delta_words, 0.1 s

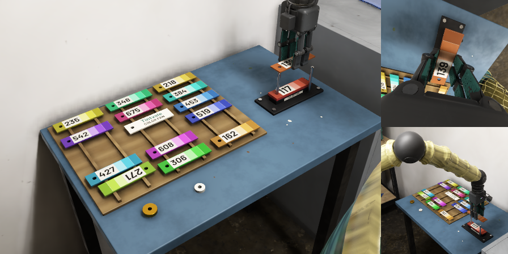R 251 590 989, 0 100 -1, 57 -1 -82, 35. Base. Camera 1500, -2 64 77, 100 3 0

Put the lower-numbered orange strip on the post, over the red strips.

R down 16 close 6 B500500500
